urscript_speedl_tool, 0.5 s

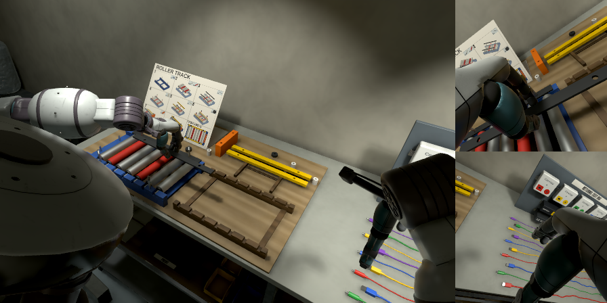R 341 475 376, 0 100 0, 72 0 70, 119, tips 21 -14 152, 30 130 154, 6 130 155. L -169 634 854, 7 99 9, -52 11 -85, 17, tips 22 -41 152, 30 -78 154, 6 -79 154. Base. Camera 795, 3 59 81, 100 -6 0

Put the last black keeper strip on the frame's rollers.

speedl(in_tool([0.000, 0.000, 0.000, 0.00, 0.00, 0.00]), a=5) # right
rq_move(0) # right
set_thumb([0.000, 0.000, 0.000]) # right
set_index([0.000, 0.000, 0.000]) # right
set_middle([0.000, 0.000, 0.000]) # right
speedl(in_tool([-0.185, 0.152, -0.006, 0.00, 0.00, -0.02]), a=5) # left
rq_move(250) # left
set_thumb([0.000, 0.000, 0.000]) # left
set_index([0.000, 0.000, 0.000]) # left
set_middle([0.000, 0.000, 0.000]) # left
set_base([0.000, 0.000, 0.000])
